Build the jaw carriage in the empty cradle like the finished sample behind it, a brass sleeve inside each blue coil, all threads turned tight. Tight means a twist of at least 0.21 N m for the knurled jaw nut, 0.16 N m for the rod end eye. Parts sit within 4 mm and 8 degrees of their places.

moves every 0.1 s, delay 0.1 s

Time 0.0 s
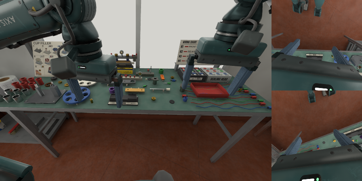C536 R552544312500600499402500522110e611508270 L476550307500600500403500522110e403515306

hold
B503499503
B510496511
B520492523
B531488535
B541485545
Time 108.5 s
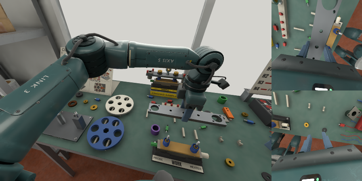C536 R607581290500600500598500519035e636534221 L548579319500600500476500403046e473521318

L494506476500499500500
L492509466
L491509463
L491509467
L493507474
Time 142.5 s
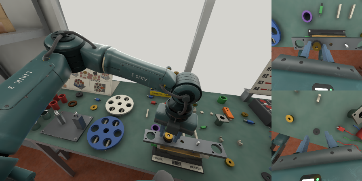C536 R619602283500600500593500537054e635540210 L531590302500600501598501478037e460518320

L500500500500439500500
L500500500500440500500
L500500500500440499500
L501500500500448499463
L500500500500489500500
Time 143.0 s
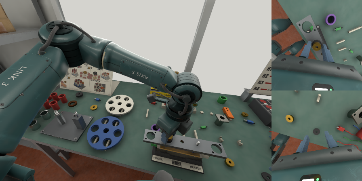C536 R619602283500600500593500537054e635540210 L531590303499600501567500574031e461513319

L500500500500533501500
L500500500500555501500e498508503
L500500500500560501500
L500500500499560501500
L500500500499561501500
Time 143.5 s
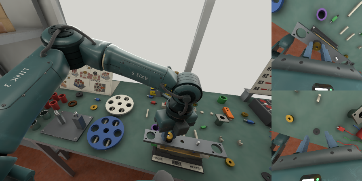C536 R619602283500600500593500537054e635540210 L531589302500600501600500498027e460517320

L500500500500561501500
L500500500500560501500
L500500500500560501500
L500500500500560502500
L500500500500561502500e501504501
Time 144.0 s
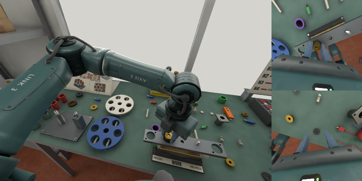C536 R619602283500600500593500537054e635540210 L531590302500600501543501410027e459523322

L500500500500560501500
L500500500500560501500
L500500500500560501500
L500501500500561501500
L500501500500561501500
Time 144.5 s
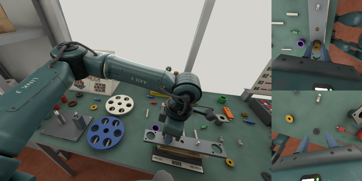C536 R619602283500600500593500537054e635540210 L531590302499600501439500421027e459527322

L500501500500560501500
L500501500499560501500
L500501500499560501500
L500501500499560501500e501502500
L500501500500560501500
